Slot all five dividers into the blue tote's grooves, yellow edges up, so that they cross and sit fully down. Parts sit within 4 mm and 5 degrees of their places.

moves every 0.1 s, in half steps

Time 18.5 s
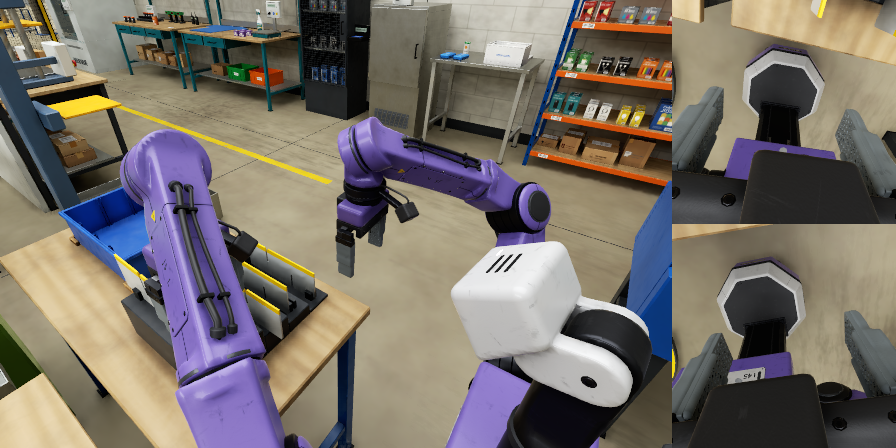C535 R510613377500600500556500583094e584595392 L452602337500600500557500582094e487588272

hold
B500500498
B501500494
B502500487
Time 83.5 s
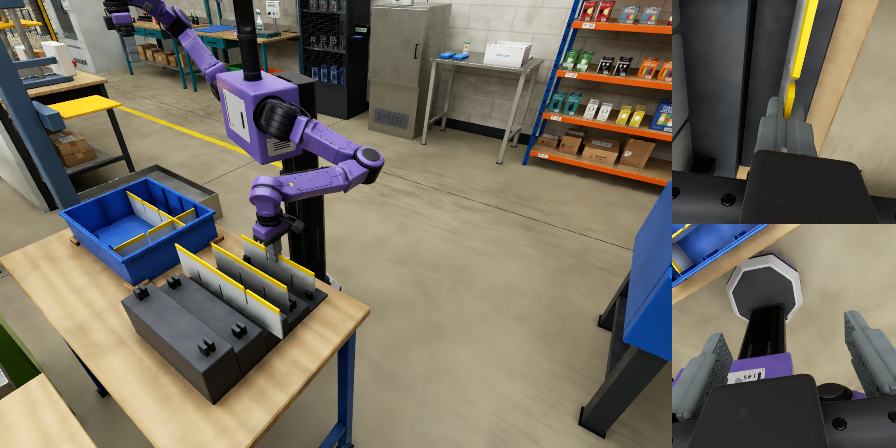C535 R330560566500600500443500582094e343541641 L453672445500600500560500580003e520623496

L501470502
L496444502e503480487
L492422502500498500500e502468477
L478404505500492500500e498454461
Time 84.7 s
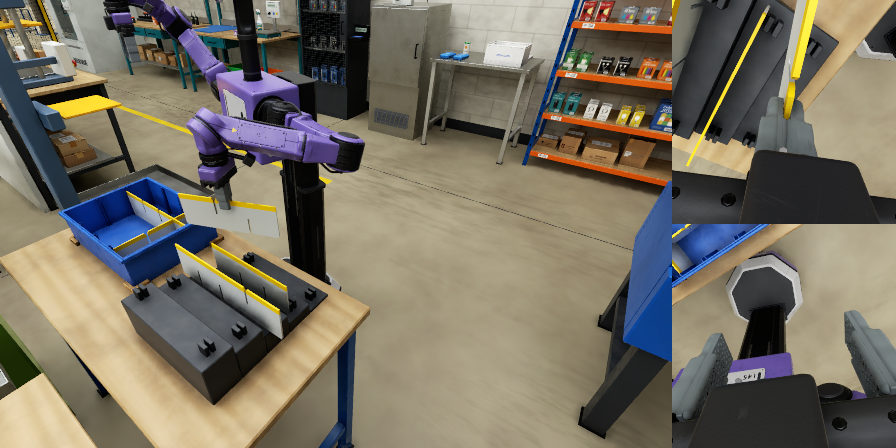C535 R330560566500600500443500582094e343541641 L424631452502600501527498596003e503597464

L380490537502456499500
L379500540500454500500
L380504541500454500500
L381506543500454500500
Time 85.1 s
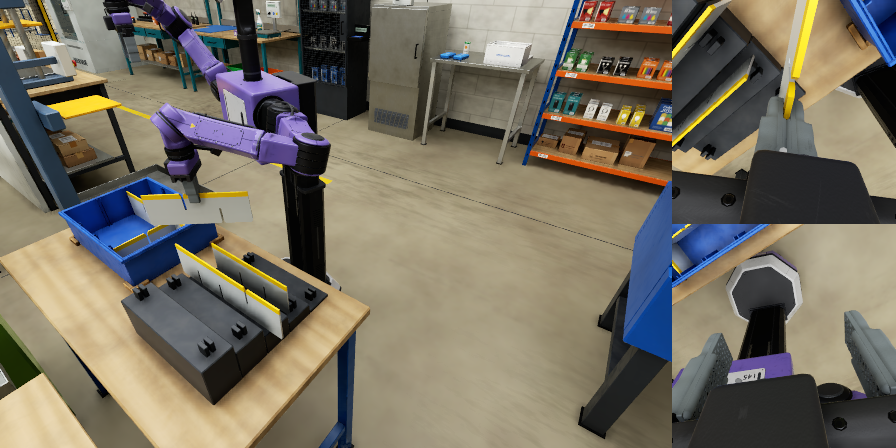C535 R330560566500600500443500582094e343541641 L401630458503600503498498600003e481593452

L381506548502454499500
L382508549499454498500
L383508553499454498500e377482493
L384510555499454498500e380484503
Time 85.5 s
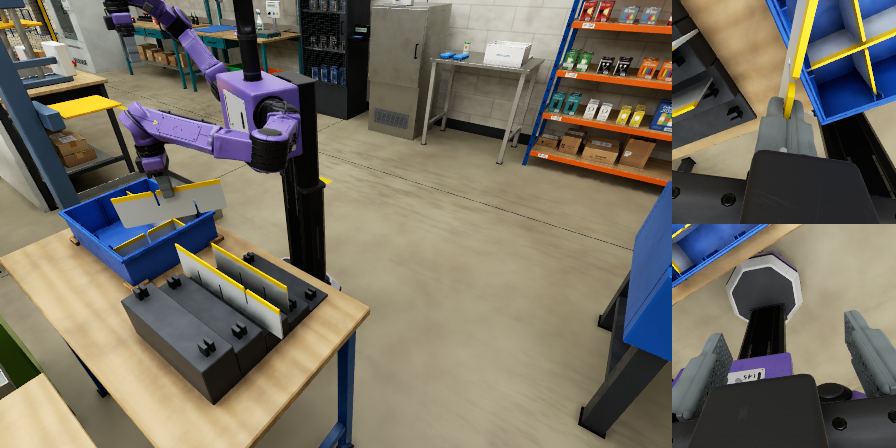C535 R330560566500600500443500582094e343542641 L376632469504600504465498594003e457589448

L385508557500454500500e381484514
L386508558499454498500e384480523
L387508560499454498500e382486533
L389510564499454498500e385488543
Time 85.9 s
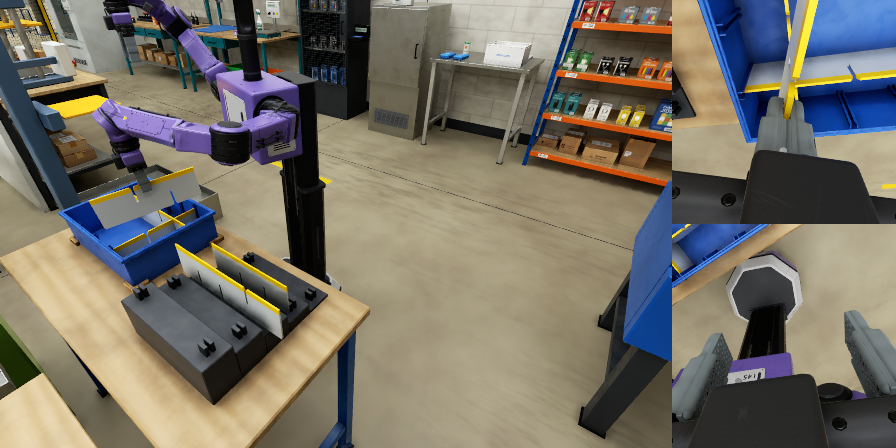C535 R330560566500600500443500582094e343541641 L354633480505600506439499579003e434586451

L393512564499456498500e393490550
L408516556500462500500
L426518545498468501500
L451520527498478501500
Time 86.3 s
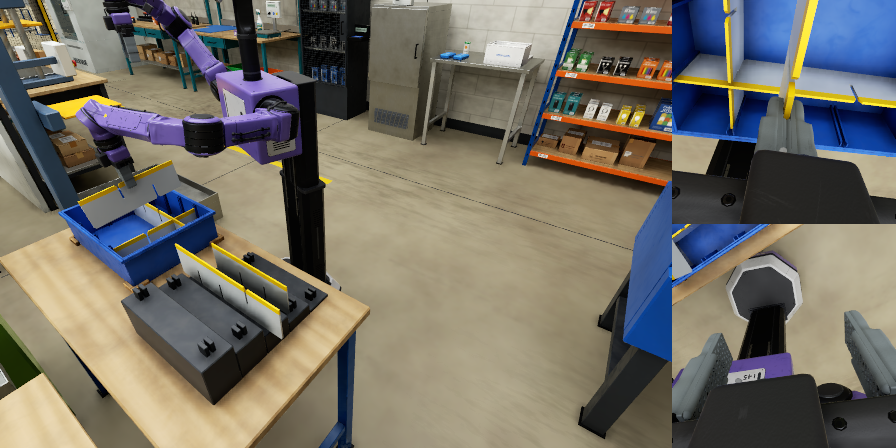C535 R329560566500600500443500582094e343541641 L339636490505600507423500564003e416584461

L472518515498486501500
hold
hold
hold
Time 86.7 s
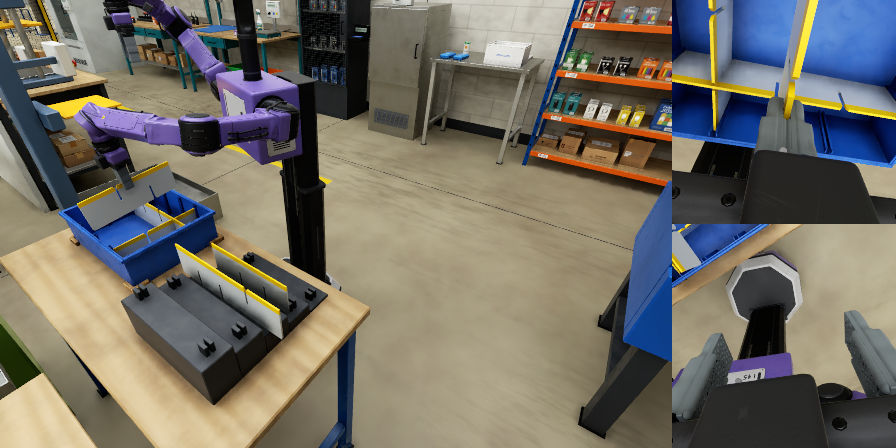C535 R330560566500600500443500582094e343541641 L335639492505600507420500559003e412584463

hold
hold
L499504498
L500508496
L501514497
